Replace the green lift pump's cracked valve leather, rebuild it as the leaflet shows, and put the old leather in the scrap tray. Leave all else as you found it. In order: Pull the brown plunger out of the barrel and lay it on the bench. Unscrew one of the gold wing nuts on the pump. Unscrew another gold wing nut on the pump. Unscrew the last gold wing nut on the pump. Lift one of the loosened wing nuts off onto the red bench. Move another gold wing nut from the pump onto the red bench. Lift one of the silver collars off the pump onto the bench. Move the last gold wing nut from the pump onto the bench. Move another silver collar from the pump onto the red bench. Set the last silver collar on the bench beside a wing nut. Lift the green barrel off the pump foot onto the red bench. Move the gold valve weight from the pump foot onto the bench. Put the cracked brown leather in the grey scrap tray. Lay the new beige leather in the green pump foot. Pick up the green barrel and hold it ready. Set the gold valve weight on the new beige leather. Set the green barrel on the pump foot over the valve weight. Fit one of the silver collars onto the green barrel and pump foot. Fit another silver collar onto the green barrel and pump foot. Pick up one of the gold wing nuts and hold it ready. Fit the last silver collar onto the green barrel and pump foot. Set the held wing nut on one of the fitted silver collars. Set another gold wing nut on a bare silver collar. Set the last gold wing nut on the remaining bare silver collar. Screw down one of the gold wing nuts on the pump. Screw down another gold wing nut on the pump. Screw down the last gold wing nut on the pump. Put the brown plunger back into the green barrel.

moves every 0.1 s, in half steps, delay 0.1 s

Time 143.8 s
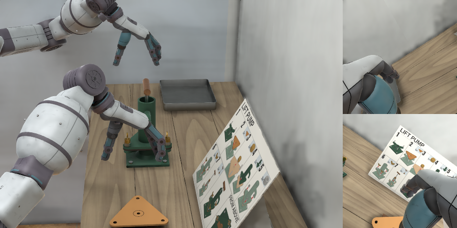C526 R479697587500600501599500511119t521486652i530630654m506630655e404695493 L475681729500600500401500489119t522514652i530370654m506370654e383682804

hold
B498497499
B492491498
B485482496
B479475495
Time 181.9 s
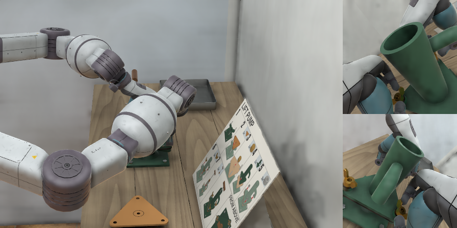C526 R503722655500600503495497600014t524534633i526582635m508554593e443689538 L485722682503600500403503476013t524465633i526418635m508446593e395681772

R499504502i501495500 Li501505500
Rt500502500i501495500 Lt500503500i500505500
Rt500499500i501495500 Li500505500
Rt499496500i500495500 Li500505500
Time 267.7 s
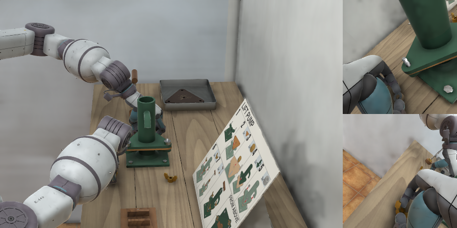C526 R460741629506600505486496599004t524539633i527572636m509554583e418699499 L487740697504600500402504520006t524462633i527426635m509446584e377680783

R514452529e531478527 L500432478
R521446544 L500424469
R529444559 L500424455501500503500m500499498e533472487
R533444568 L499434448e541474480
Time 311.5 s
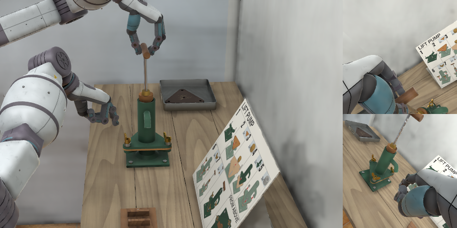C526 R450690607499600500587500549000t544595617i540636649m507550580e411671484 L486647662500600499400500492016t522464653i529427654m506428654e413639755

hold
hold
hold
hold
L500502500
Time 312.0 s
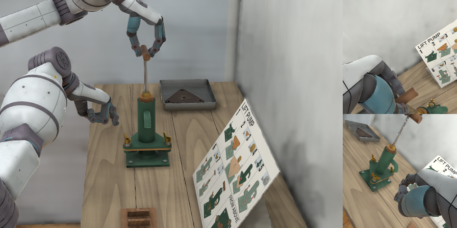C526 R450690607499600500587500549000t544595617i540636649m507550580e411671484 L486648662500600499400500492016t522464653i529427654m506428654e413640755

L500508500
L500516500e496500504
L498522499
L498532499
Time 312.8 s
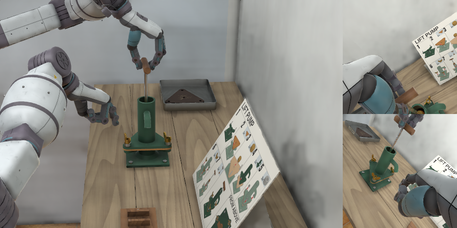C526 R450690607499600500587500549000t544595617i540636649m507550580e411671484 L486662662500600499400500492016t522464653i529427654m506428654e412646757

L501558498t499483495i500509497m501509495e496526509
L500552500e493520510
L498544499
L498534499
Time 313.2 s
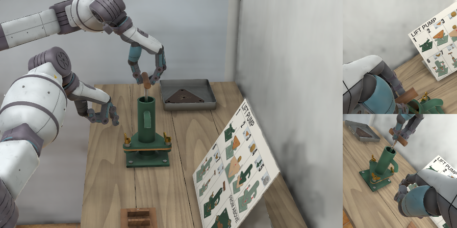C526 R450690607500600500587500549000t544595617i540636649m507550580e411670484 L487673662500600500400500492016t521464653i529427654m506428654e411651759

L498526499
L500514500
L500508500
hold
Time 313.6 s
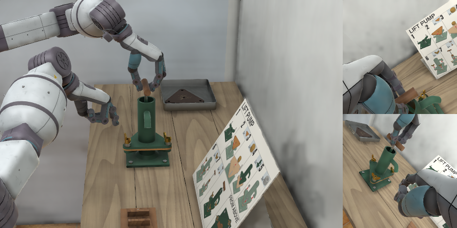C526 R450690607499600500587500549000t544595617i540636649m507550580e411670484 L486677661500600499400500492016t521464653i529427654m507428654e411654759

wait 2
L500502500t500491498i500504499m500505498
L500498500t500500501i500500501m500501500
Lt500501500i500499500m500499500
hold
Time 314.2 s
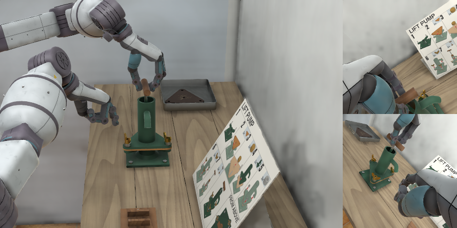C526 R450690607499600500587500549000t544595617i540636649m507550580e411670484 L486676661500600499400500492019t521467654i530426655m506428654e411654759

Lt500500499i500499499m500499499
L500498500t500501500i500499500m500499500
L500492500t500504500i500494500m500494500
L499482502t500508499i500490500m500488500
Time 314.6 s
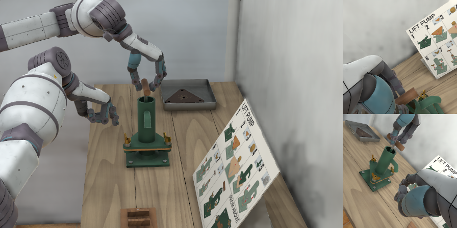C526 R450690607499600500587500549000t544595617i540636649m507550580e411670484 L486675662500600499400500492026t521469654i530422654m506423654e411653759

L496470503t500509499i500487500m500486500
L494460504t500510500i500487500m500486500
L482458513t500510500i500488500m500488500
L467464526t500510500i500489500m500488500e475476523
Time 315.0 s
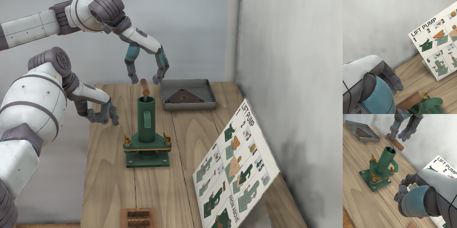C526 R450690607499600500587500549000t544595617i540636649m507550580e411670484 L484668663500600499400500492054t521481653i530406654m506406654e410650760

L450472542t500511500i500489500m499489500
L436480553t500511500i500489500m499489500
L427486557499500502500t500512500i500489500m500489500
L424490558t500511500i500489500m500489500
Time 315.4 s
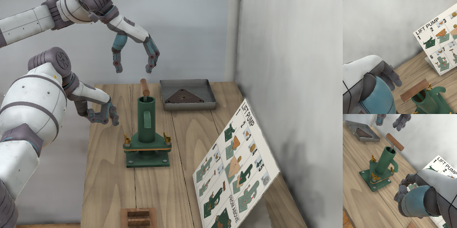C526 R450690607499600500587500549000t544595617i540636649m507550580e411670484 L472664673501600499400501492078t521493653i530394654m506394654e400649769

L430492555t500511500i500489500m500489500
L440492548t500511500i500489500m500489500
L455494536t500511499i500491500m500489500e453496532
L470496525t500510499i500489500m500489501
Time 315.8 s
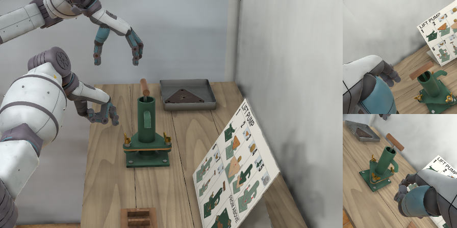C526 R450690607499600500587500549000t544595617i540636649m507550580e411670484 L460662683501600499400501492107t521507653i530380655m506380654e388649779

L486500511i500491499m500490500
L496500503i500494499
hold
L500500500
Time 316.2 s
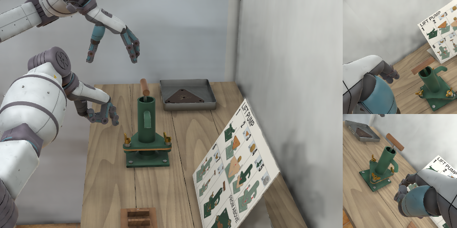C526 R450690607499600500587500549000t544595617i540636649m507550580e411670484 L458662684500600499400500492119t521513652i530370654m506370654e386649780

hold
Ri500500501
Rt500492509i498499501m500499505
Rt496468528i495497503m500500527
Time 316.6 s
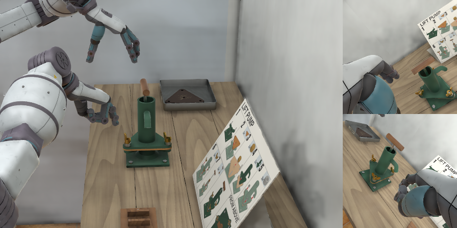C526 R450690607499600500587500549000t544594619i540636650m507550581e411670484 L457662684500600499400500492119t521513652i530370653m506370654e385649780

Rt488422538i492494503m499532563
Rt483409527i492493504m499572567
Rt484433510i495496502
Rt487459496m499545512
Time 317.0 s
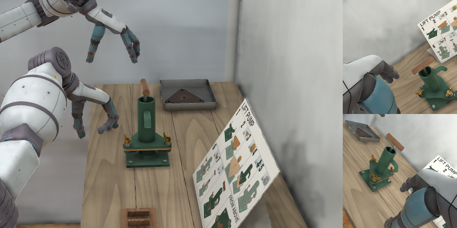C526 R450690607499600500587500549093t529506657i531630653m506607655e411670484 L457662684500600499400500492119t521513652i530370653m506370654e385649780

Rt493480495m499523500
hold
hold
hold
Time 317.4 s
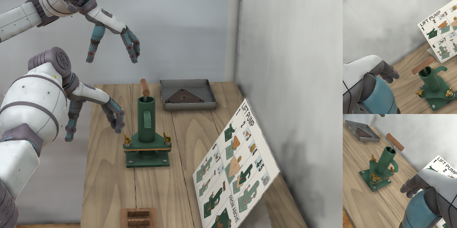C526 R450690607499600500587500549119t522486652i530630653m505630655e411670484 L457662684500600499400500492119t521513652i530370653m506370654e385649780

hold
hold
hold
hold
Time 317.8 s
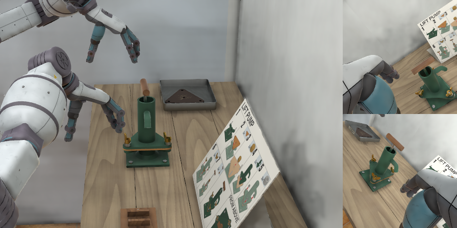C526 R450690607499600500587500549119t522486652i530630653m505630655e411670484 L457662684500600499400500492119t521513652i530370653m506370654e385649780

hold
hold
hold
hold
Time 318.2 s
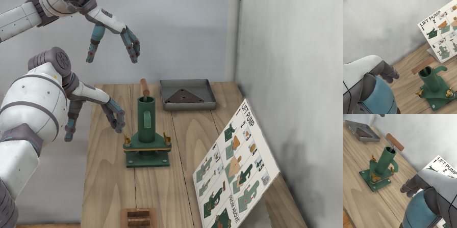C526 R450690607499600500587500549119t522486652i530630653m505630655e411670484 L457662684500600499400500492119t521513652i530370653m506370654e385649780

done
